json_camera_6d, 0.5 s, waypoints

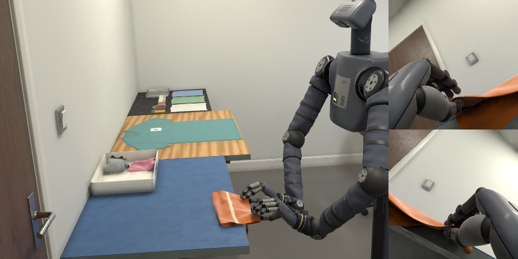R 196 266 1823, -96 26 -10, -22 -93 -28, 0, tips 15 38 125, 21 50 126, 4 48 126, -13 47 122, -27 49 109. L 215 292 1646, -96 24 11, 26 93 25, 10, tips 15 -34 124, 21 -59 126, 4 -60 125, -12 -60 122, -27 -61 110. Base. Camera 748, -6 -96 -26
{"right": {"position": [0.196, 0.266, 1.823], "rotation": [0.169, 0.247, -0.954, -0.225, -0.933, -0.281], "gripper": 0.000, "thumb": [0.015, 0.038, 0.125], "index": [0.021, 0.050, 0.126], "middle": [0.004, 0.048, 0.126], "ring": [-0.013, 0.047, 0.122], "little": [-0.027, 0.049, 0.109]}, "left": {"position": [0.215, 0.292, 1.646], "rotation": [0.042, -0.270, 0.962, 0.260, 0.933, 0.250], "gripper": 0.010, "thumb": [0.015, -0.034, 0.124], "index": [0.021, -0.059, 0.126], "middle": [0.004, -0.060, 0.125], "ring": [-0.012, -0.060, 0.122], "little": [-0.027, -0.061, 0.110]}, "base": [0.000, 0.000, 0.000]}

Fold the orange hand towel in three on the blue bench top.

{"right": {"position": [0.196, 0.265, 1.823], "rotation": [0.169, 0.247, -0.954, -0.225, -0.933, -0.281], "gripper": 0.000, "thumb": [0.017, 0.059, 0.117], "index": [0.020, 0.038, 0.121], "middle": [0.004, 0.043, 0.123], "ring": [-0.013, 0.047, 0.122], "little": [-0.028, 0.050, 0.109]}, "left": {"position": [0.217, 0.295, 1.646], "rotation": [0.042, -0.270, 0.962, 0.260, 0.933, 0.250], "gripper": 0.000, "thumb": [0.015, -0.042, 0.124], "index": [0.021, -0.048, 0.125], "middle": [0.004, -0.050, 0.125], "ring": [-0.013, -0.050, 0.122], "little": [-0.028, -0.050, 0.110]}, "base": [0.000, 0.000, 0.000]}
